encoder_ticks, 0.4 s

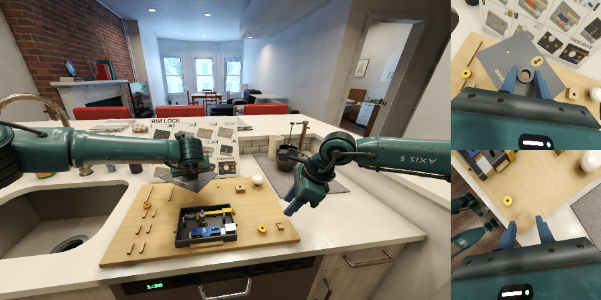R joints 125 62 -123 115 -76 62 -19, 452 -236 1024, 23 25 -94, 90 -42 11, 41. L joints 110 14 -113 87 -116 68 92, 620 49 1048, 70 10 -70, 16 -99 1, 34. Torso joints 397. Base. Camera 121 -12 1359, 90 -11 -41, -13 -99 0
3474,2752,644,3355,1185,2757,1834,41,3300,2208,766,3040,723,2824,3090,34,397,0,0,2048

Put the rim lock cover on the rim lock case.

3475,2753,644,3356,1184,2757,1834,41,3306,2293,774,3127,708,2701,2948,0,397,0,0,2048
